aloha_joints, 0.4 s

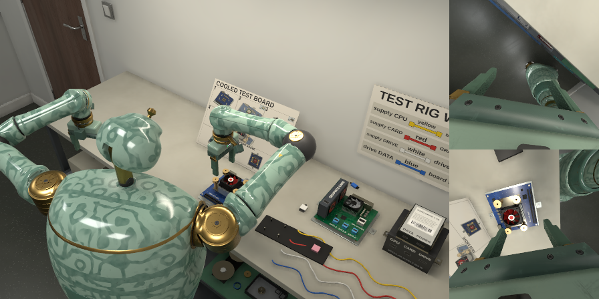R joints 122 35 -108 108 136 -97 32, 457 -140 1041, 0 0 -100, -91 41 0, 78. L joints 104 73 -80 121 146 -129 95, 396 340 1064, 0 0 -100, 0 -100 0, 110. Torso joints 308. Base. Camera -532 -437 1981, 73 22 -64, 27 -96 -2
[1.814, 1.272, -1.390, 2.103, 2.548, -2.249, 1.658, 1.00, 2.123, 0.604, -1.882, 1.877, 2.377, -1.685, 0.558, 0.71, 0.308, 0.000, 0.000, 0.000]

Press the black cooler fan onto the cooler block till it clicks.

[1.814, 1.272, -1.390, 2.103, 2.548, -2.249, 1.658, 1.00, 2.183, 0.599, -1.872, 1.905, 2.450, -1.714, 0.596, 0.71, 0.308, 0.000, 0.000, 0.000]
